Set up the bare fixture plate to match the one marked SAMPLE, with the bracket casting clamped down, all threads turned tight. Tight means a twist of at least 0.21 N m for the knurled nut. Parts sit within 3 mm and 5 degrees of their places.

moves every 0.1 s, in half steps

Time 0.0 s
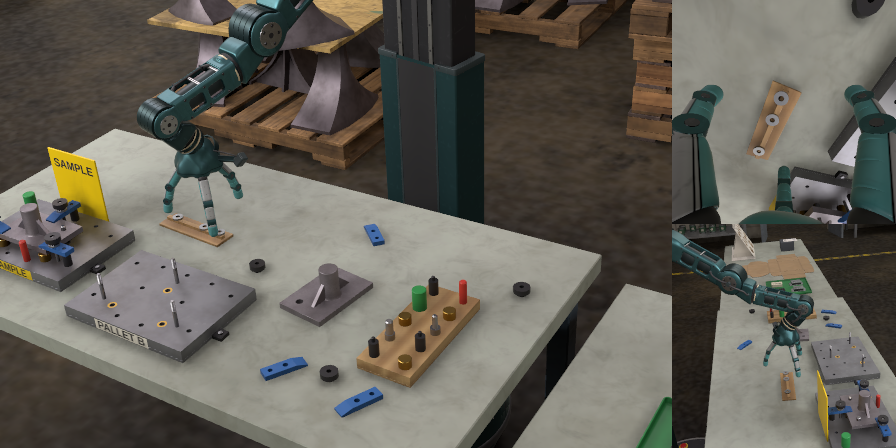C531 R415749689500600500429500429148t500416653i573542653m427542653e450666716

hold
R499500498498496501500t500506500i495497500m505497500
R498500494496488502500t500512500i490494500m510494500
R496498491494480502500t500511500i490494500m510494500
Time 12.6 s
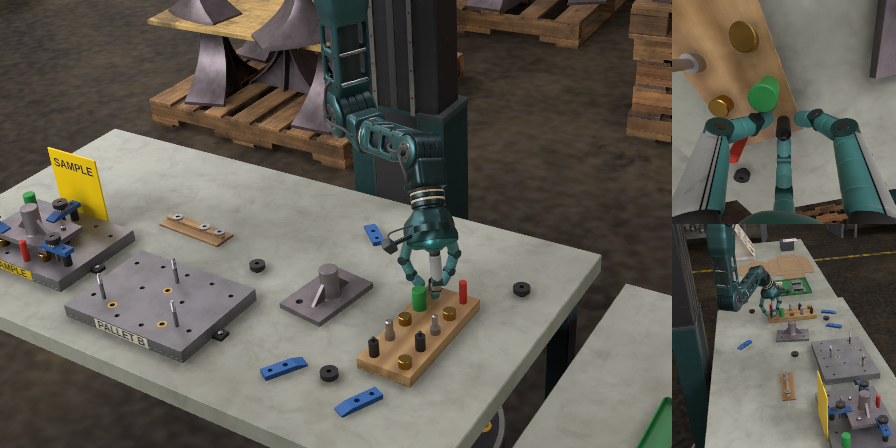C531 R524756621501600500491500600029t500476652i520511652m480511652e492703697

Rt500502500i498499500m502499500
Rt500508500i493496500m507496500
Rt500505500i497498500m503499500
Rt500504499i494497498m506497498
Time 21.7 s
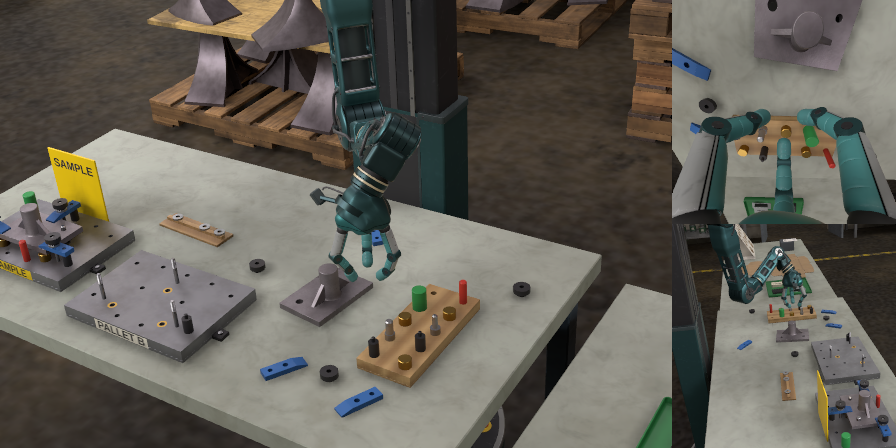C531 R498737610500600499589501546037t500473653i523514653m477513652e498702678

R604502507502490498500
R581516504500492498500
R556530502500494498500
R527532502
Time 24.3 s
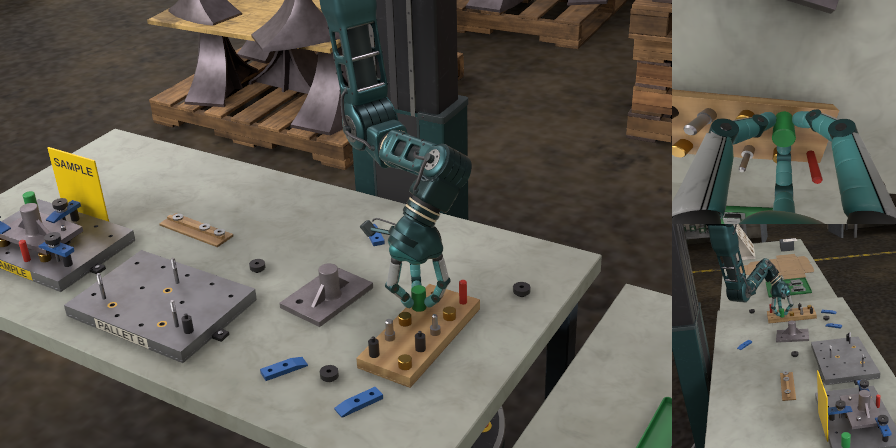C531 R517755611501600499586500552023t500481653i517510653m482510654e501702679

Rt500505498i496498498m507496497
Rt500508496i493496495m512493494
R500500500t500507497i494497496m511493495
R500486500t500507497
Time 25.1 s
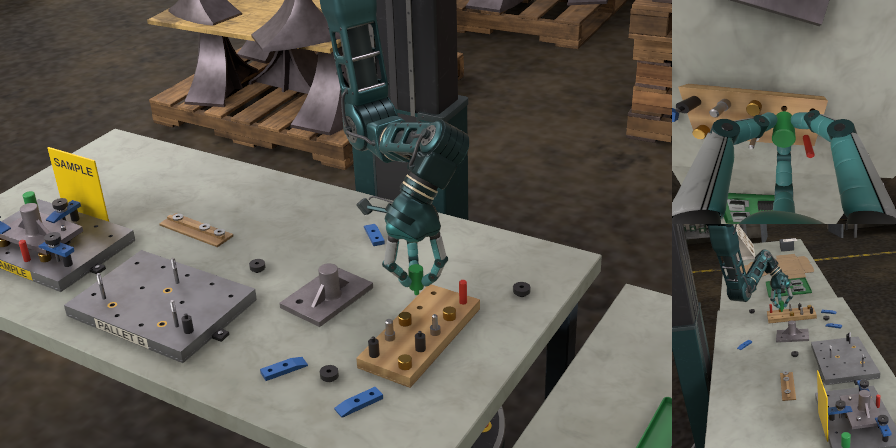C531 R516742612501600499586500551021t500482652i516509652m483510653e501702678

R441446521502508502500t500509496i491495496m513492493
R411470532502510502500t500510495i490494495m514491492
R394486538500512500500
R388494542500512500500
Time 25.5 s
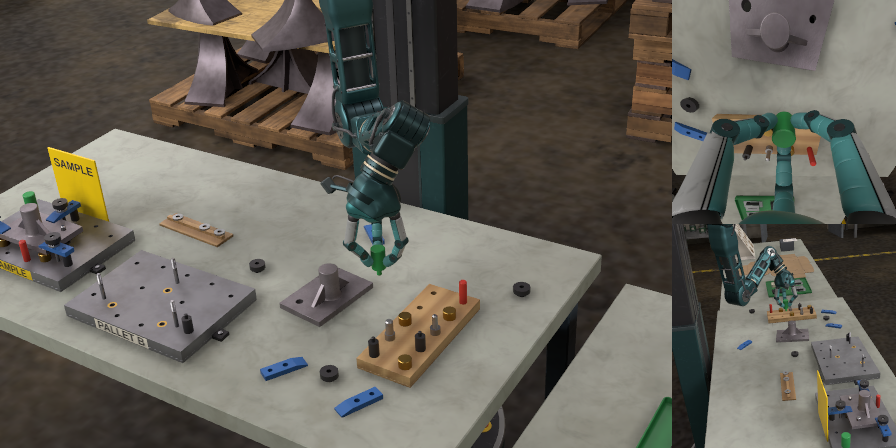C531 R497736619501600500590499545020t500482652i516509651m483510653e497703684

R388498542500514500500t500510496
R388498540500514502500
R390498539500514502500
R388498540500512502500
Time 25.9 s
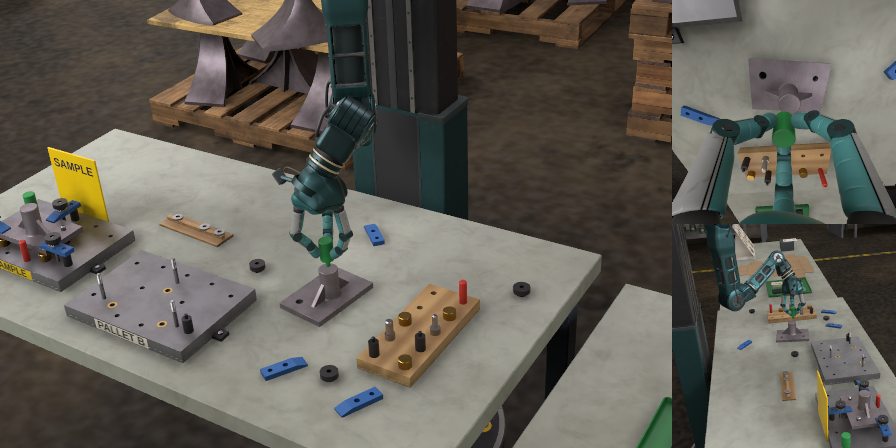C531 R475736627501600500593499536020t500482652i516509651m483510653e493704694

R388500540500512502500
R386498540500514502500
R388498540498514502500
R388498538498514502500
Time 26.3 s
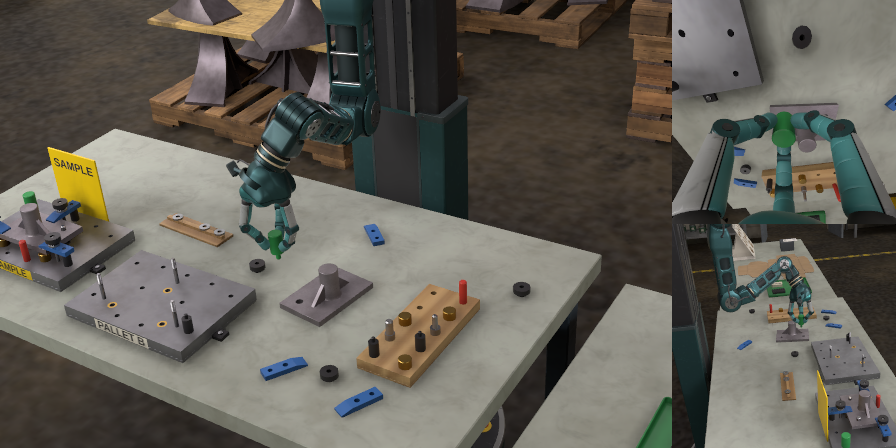C531 R452736636501600500596499527020t500482652i516509651m483510653e494703696

R388498540500512502500
R386498538500512502500
R386498538500514502500
R386498538500514502500
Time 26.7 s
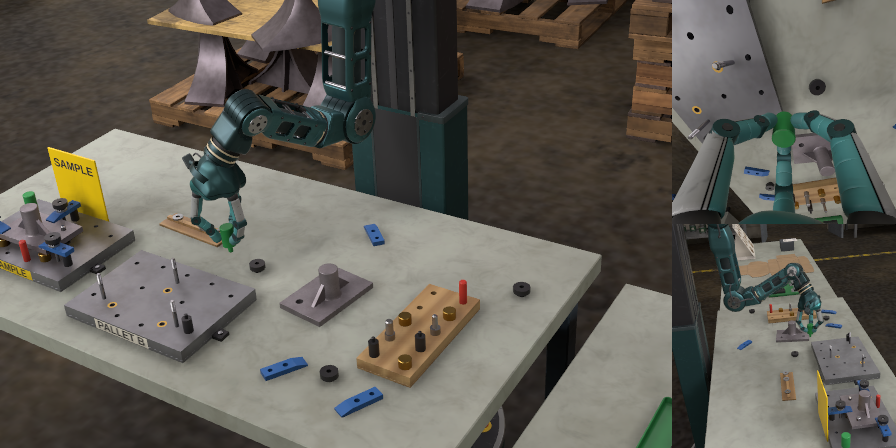C531 R432735643502600500598499519020t500482652i516509651m483510653e490703691

R386498540500514502500
R386498538501512504500i491495496m514491493
R386498538500512502500
R386498538500514502500
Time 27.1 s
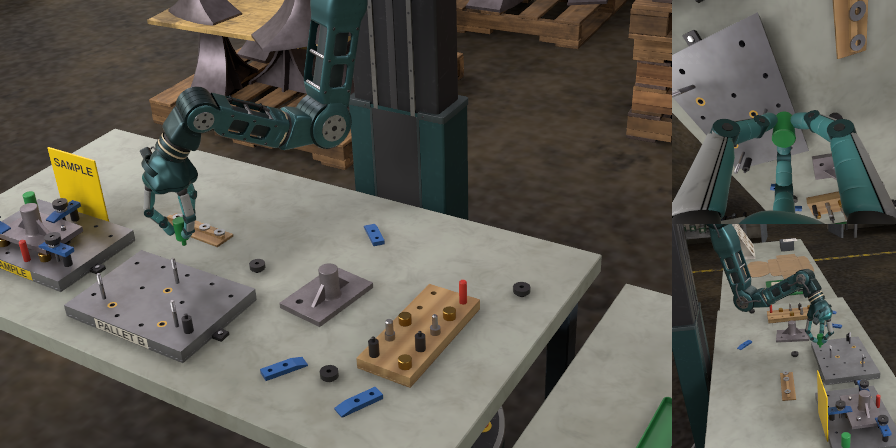C531 R406735653501600500600499509020t500482652i516509652m483510653e478702685

R386498538500514502500
R391508537500512502500
R399522535500512502500
R426538525500510502500m514491493
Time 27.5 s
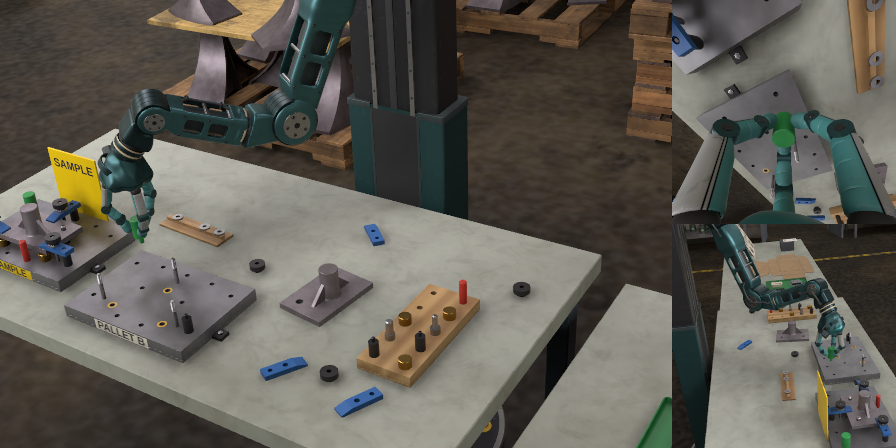C531 R385738661501600500600499499020t500482652i516509652m483510653e463697683

R461546511m514491493
R488544501m513491493
R500532498m513491493
R502520498m514491493
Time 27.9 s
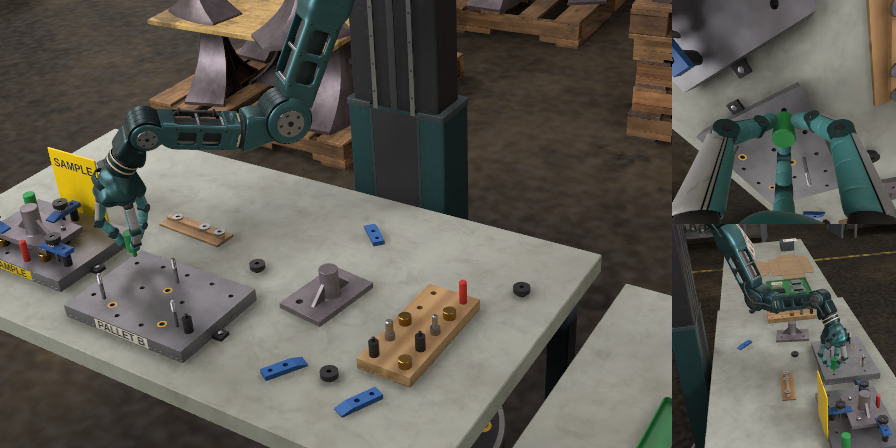C531 R382746662501600500600499498020t500482652i516509652m483510653e461696683

R502512500m514491493
R500506500m514490493
R500502500m513490493
Rm513490492
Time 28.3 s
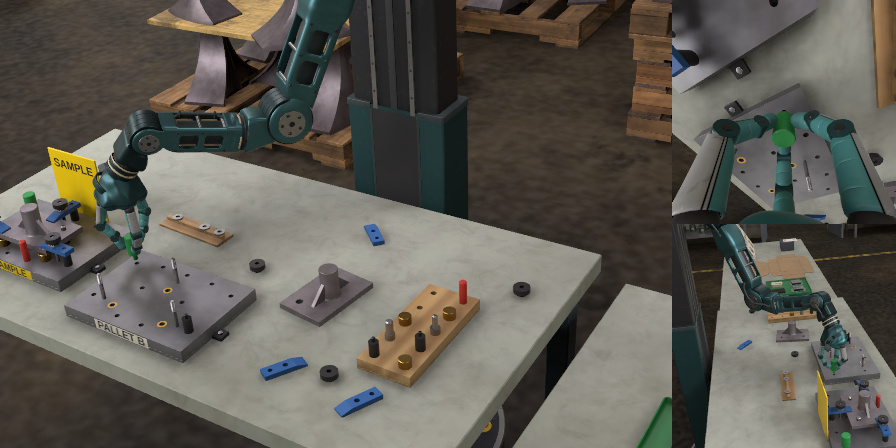C531 R382748662500600500600500498020t500482652i516509652m483510653e461697683

Rm513490492
Rm513490492
Rm513490493
R500500500m513490493
R500500498t500511495i492495496m513490493
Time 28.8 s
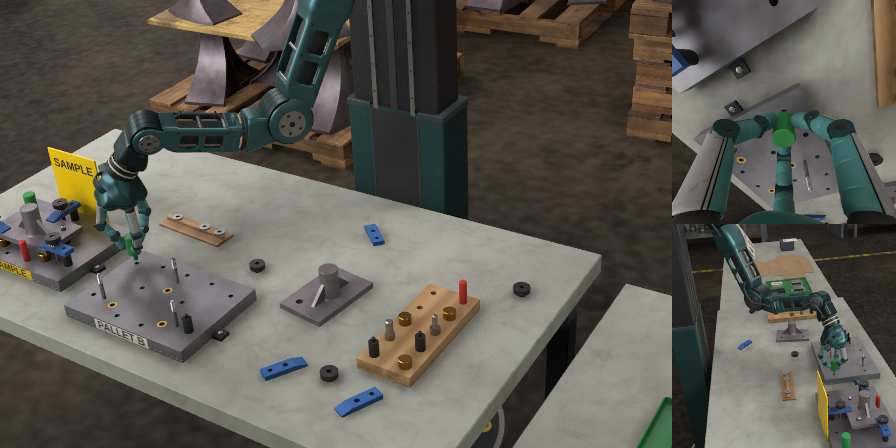C531 R382748662500600500600500498020t500482652i516509652m483510653e461697683

R501502496i492495496m513490493
R503506495i492495496m513490493
R503516497i492495496m513490493
R502522500i492495496m513490492
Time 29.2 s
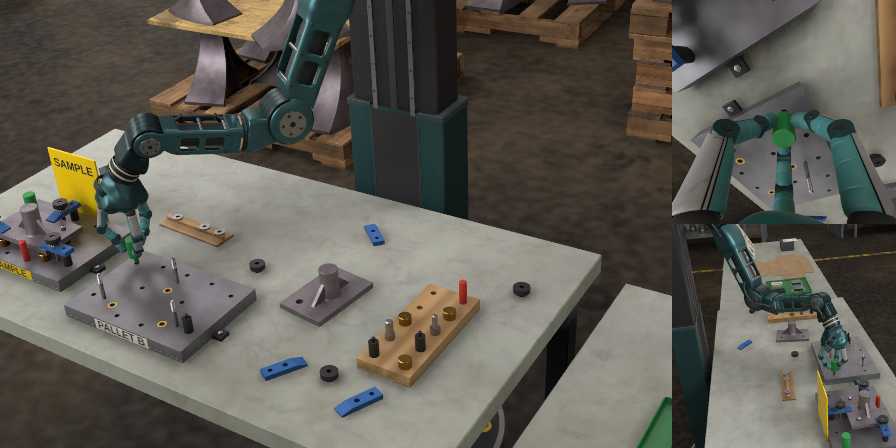C531 R382750661501600500600499498020t500482652i516509652m483510653e462697683

R500522500i492495496m513490492
R502524502m513490493
R502526502m512491494
R504524501m512491494
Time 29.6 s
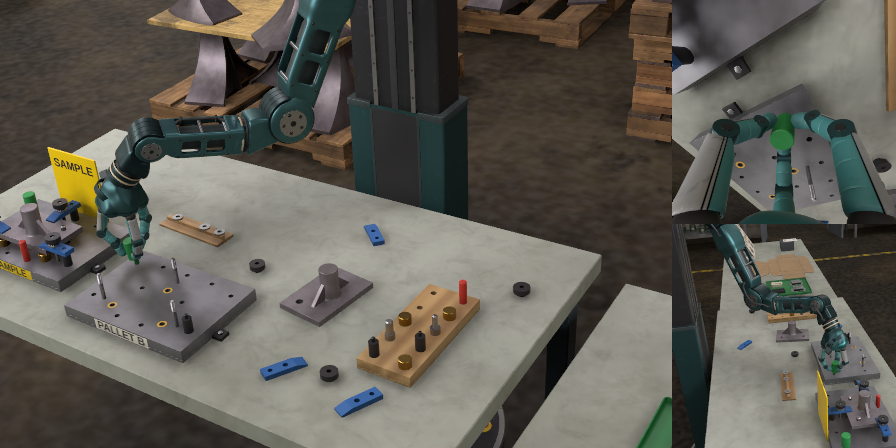C531 R381752661499600500600501498020t500482652i516509651m484509652e461696683

Ri491494496m512491494
Ri491494496m511491495
Ri491494496m511491495
Ri491494496m511492495
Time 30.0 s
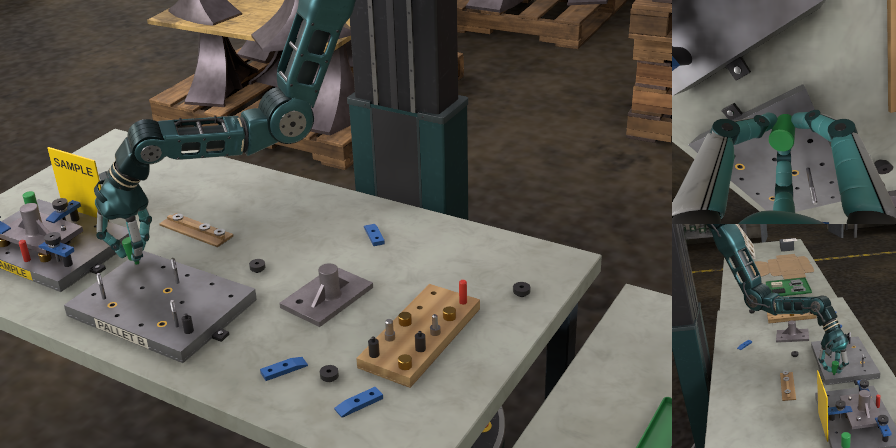C531 R381752661499600500600501498020t500482652i517510651m484509652e461697683

R506506501i491494496m511492495
R506492501i491493496m511492495
R504482501i491493496m511492495
R500478500i490493495m511491494
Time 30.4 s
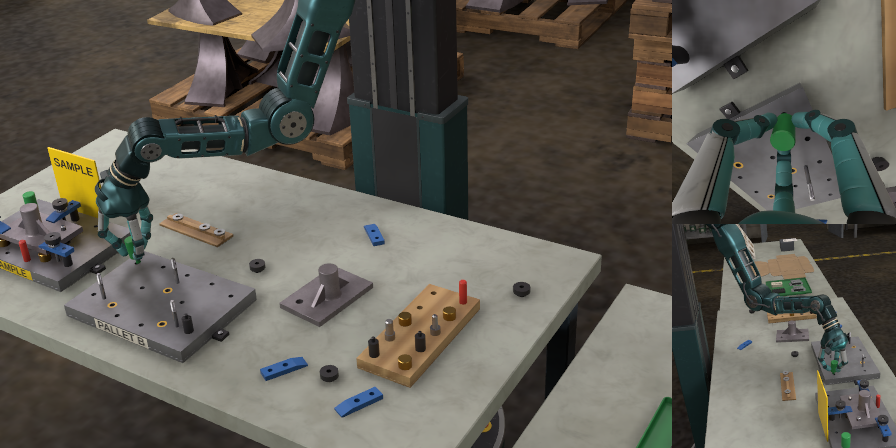C531 R382751661500600500600500498021t500482652i517510652m484509652e462697683

R500480500i490493495m511491494
R500486502i490493495m511491494
R500492500i490493495m511491494
R500496500i490493495m511491494
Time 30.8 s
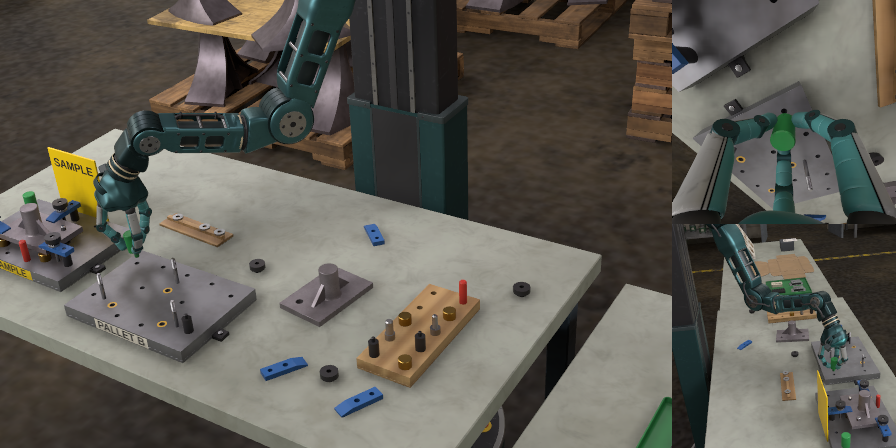C531 R382748661500600500600500498021t500482652i517510652m484509652e462697683

Ri490493495m511492494
Ri491492495m511492494
Ri491492495m511492494
Ri491492495m511492494
R500498500i491492495m511492494
R500498500498500502500i491492495m511492494
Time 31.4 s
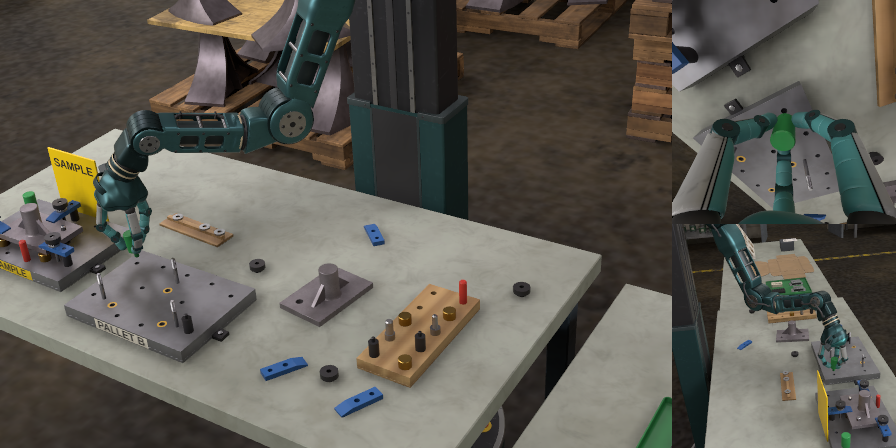C531 R382748661500600500600500498021t500482652i517510652m484509652e461697683

R500500500499500506500i491492495m511492494
R502502502500500508500i491492495m511492494
R502500500500500510500i491492495m511492495
R500508500i491492495m511492495
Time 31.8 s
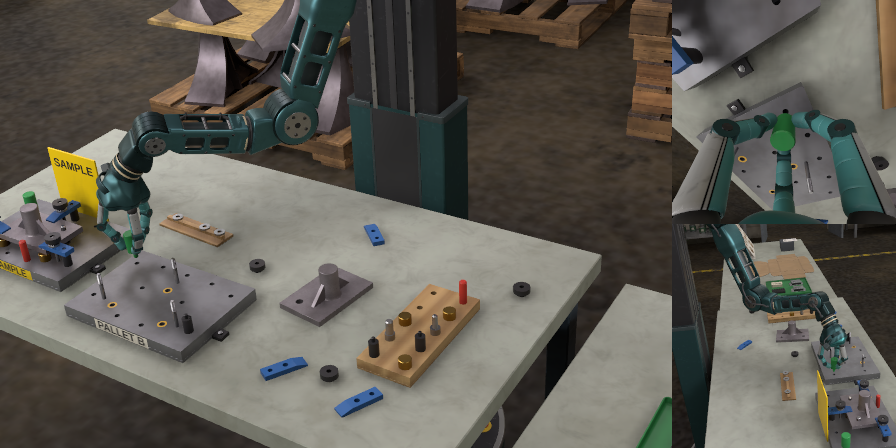C531 R382748661495600500600505498021t500482652i517510652m484509652e464698684

R500520500501500504500i491492495m511492495
R500528500i491492495m511492494
R500532500i491492495m511492494
R500526500i491492495m511492494
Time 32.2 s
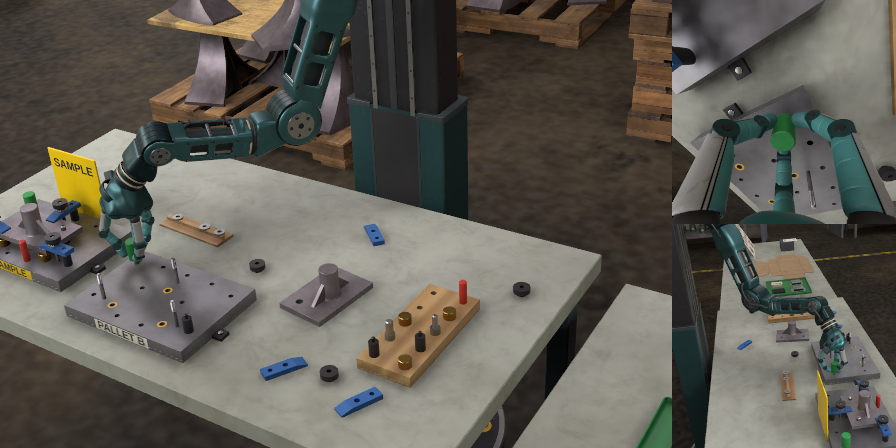C531 R382753661494600500600506499021t500482652i517510652m484509653e465698684

R500518502i491492495m511492494
R500510502i491492495m511492494
Ri491491495m511492494
Ri491491495m511492494
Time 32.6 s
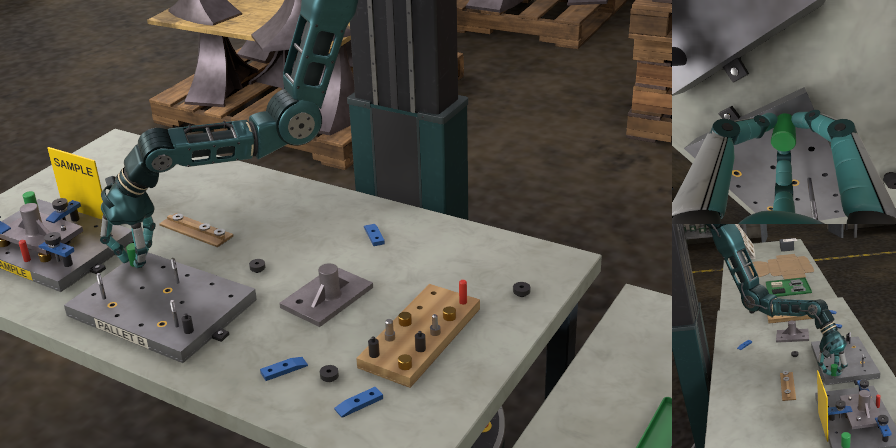C531 R382756661493600500600507498021t500482652i517510652m484509653e465698684

Ri491491495m511492494
Ri491491495m511492494
R500504500t500506498i495496498m506496498
Rt500499500i499500500m501500500
Ri501500500m499500500
Rt500498500i501501500m499501500
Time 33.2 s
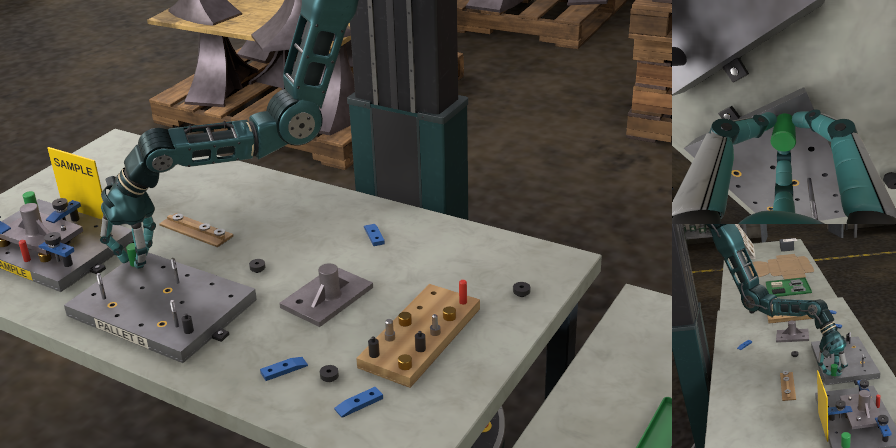C531 R382756661493600500600507498023t500480653i518510652m483510653e465698684

R500502500t500498500i502501500m498501500
Rt500498500i503501500m497501500
Rt500494500i506503500m492504500
Rt500494500i504503500m492505500
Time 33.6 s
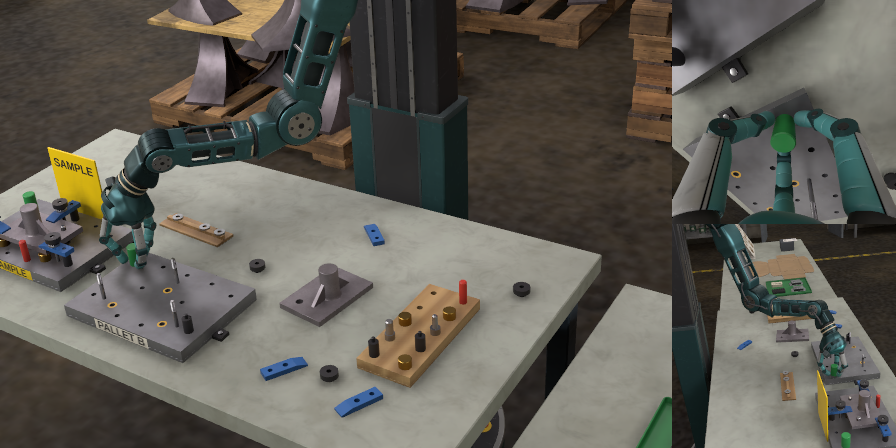C531 R382756661494600500600506498029t500477653i521512652m481511653e465698684

Rm492504500
hold
hold
Rm498501500
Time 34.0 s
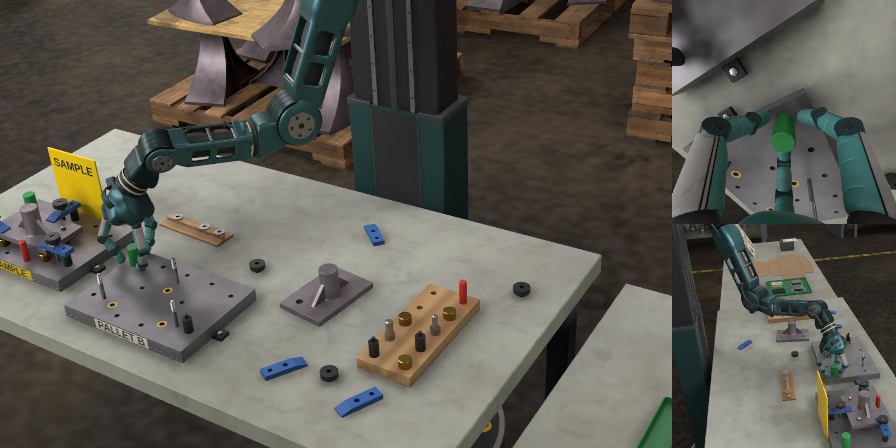C531 R382756661494600500600506498039t500473653i524514652m474515652e465698684

R500488500
R500468500m499500500
R503448497m502499500
R511436495500496500500m503498500
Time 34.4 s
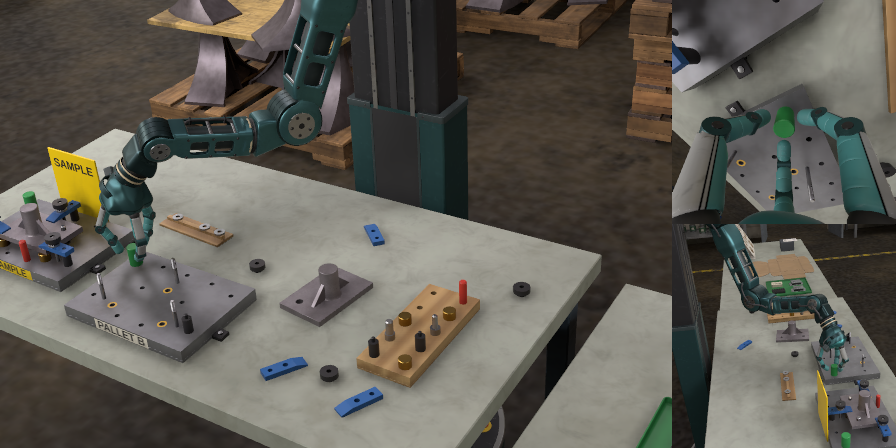C531 R382749661493600500600507499040t500473653i524514652m474515652e465698684

R534442488500490500500
R562458476502482498500
R587474466502476498500
R600486461502472498500
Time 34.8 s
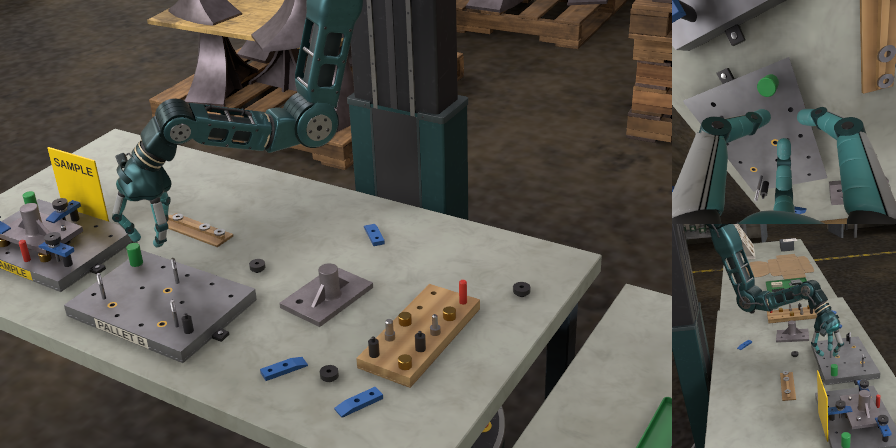C531 R396740656494600500599506512038t500473653i524514652m476514652e473701685

R606494460502470498500
R608496459502470498500
R605496458502470498500
R605496458501468496500
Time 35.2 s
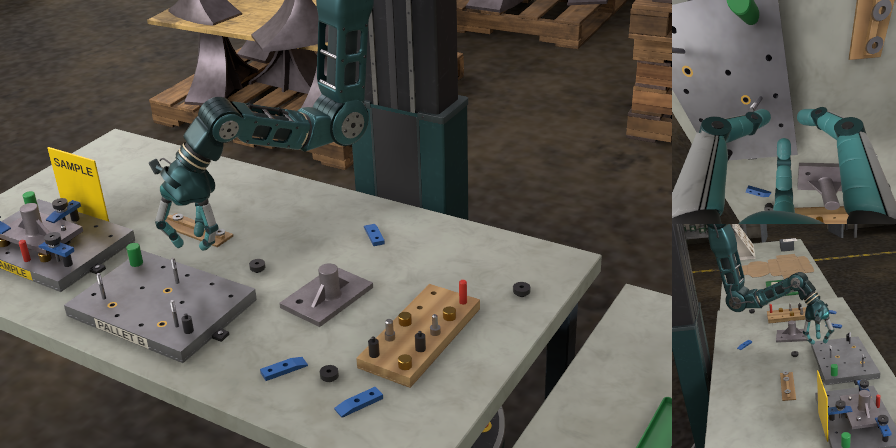C531 R418739647494600500594505533038t500473653i524514652m476514652e487703690

R607496457501468496500
R608498459501470496500
R608498459500470498500
R607496457500470498500
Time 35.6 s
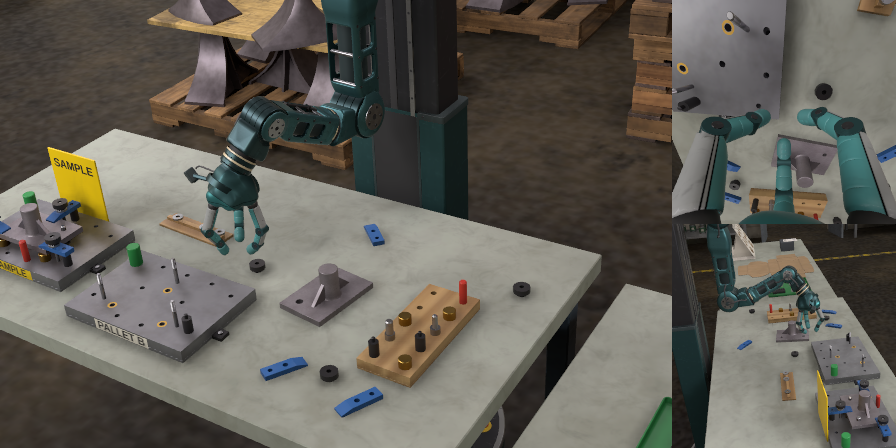C531 R440739639495600500585504553038t500473653i524514652m476514652e495703696

R607496457501470496500
R607496457501470496500
R607496457501468496500
R607496455499468496500
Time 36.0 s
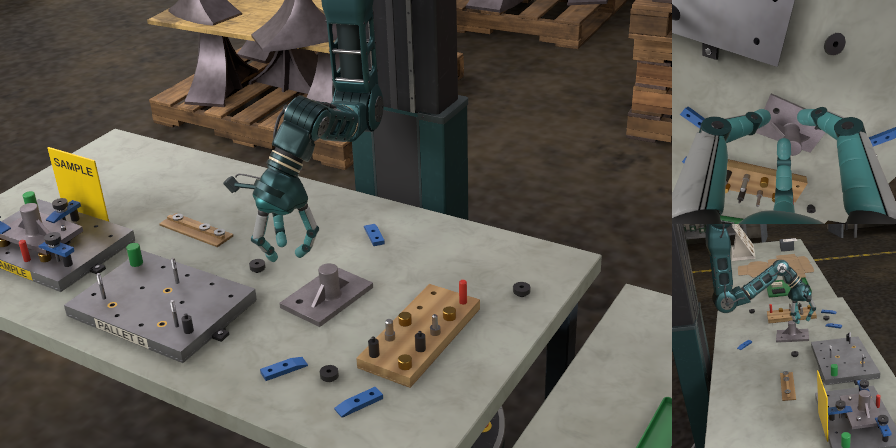C531 R461737630496600501571502570038t500473653i524514652m476514652e496703701

R607496457499470496500
R607496457499470496500
R609496457501470496500
R609496455501470496500
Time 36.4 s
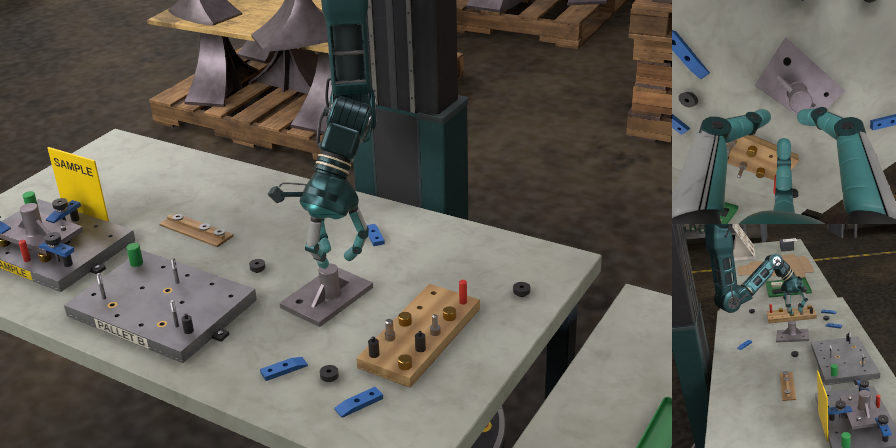C531 R483736621498600500555501584038t500473653i524514652m476514652e493703698

R609496455500470498500
R607496455500468498500
R609496455499468496500
R609496455501470496500
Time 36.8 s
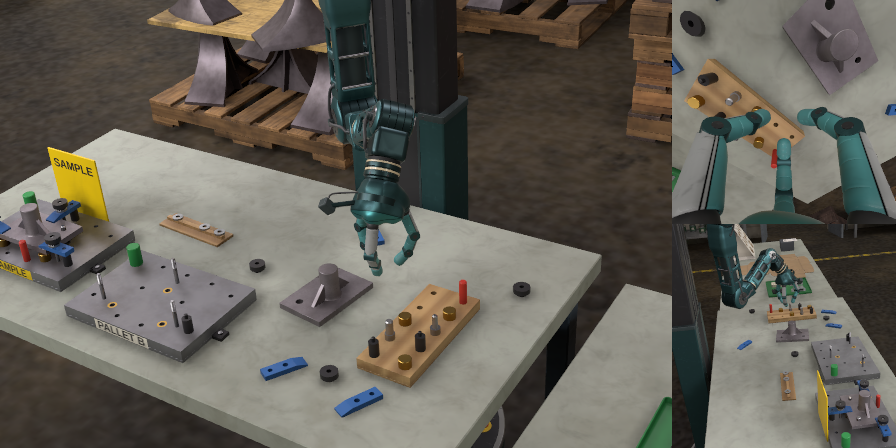C531 R505736612498600500535501594038t500473653i524514652m476514652e495703689

R607498457501470496500
R605502458499470496500
R592512463499474496500
R570524472500480498500
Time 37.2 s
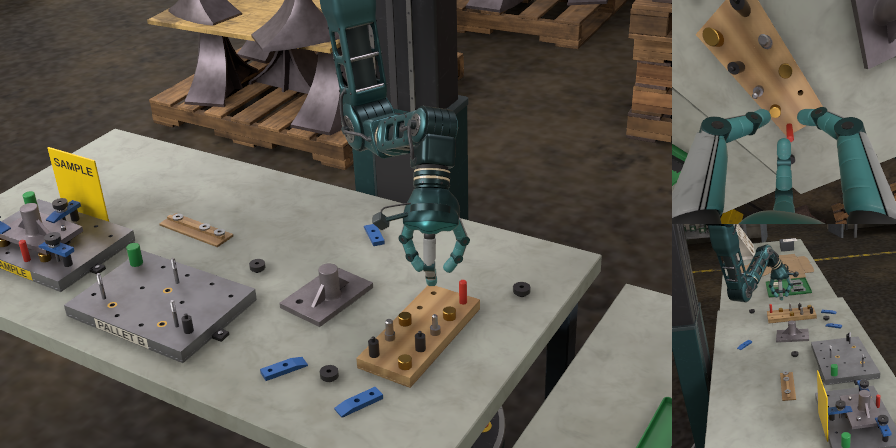C531 R525737604500600500516500599038t500473653i524514652m476514652e501702678

R542532484500488498500
R517530494
R504522499
R498514500
